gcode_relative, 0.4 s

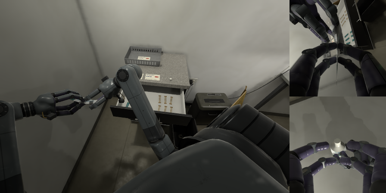R 588 -58 339, 38 74 -56, -64 65 42, 40, tips 22 -29 157, 22 31 157, -22 14 156, -22 -13 155. L 624 -10 340, 9 -89 -44, -14 43 -89, 0, tips 22 7 176, 22 -11 176, -22 -9 175, -22 7 175. Camera 113 -46 812, 53 -39 -75, -59 -80 0

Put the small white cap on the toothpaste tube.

T1 G91 G1 X-1.2 Y-1.5 Z0.5 A0.0 B0.0 C0.0 S47.4
T1 M100 (thumb) -0.2 3.1 -2.3
T1 M100 (index) 0.0 -6.0 -8.4
T1 M100 (middle) 0.0 4.0 -0.5
T1 M100 (ring) 0.0 -3.9 -0.5
